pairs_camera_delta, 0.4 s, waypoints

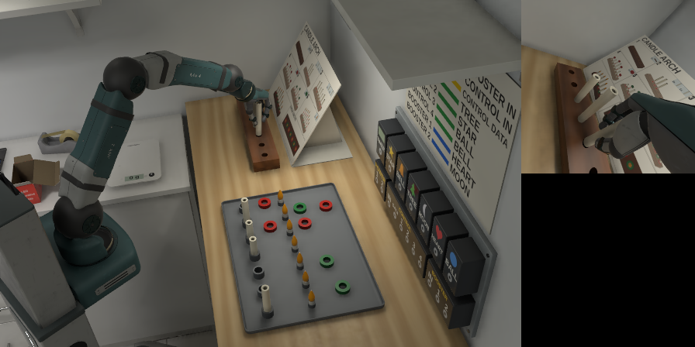R -6 -168 1816, 7 77 64, 66 -52 55, 13, tips 15 31 124, 24 59 125, 6 59 126. Base. Camera 1131, -7 -77 -64

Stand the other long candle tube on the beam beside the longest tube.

position x=+1 y=+10 z=+8 grip=-2 thumb thumb_x=+0 thumb_y=+1 thumb_z=+0 index index_x=+0 index_y=-2 index_z=+0 middle middle_x=+0 middle_y=-1 middle_z=+0 | base forward=+0 left=+0 turn_left=+0.0
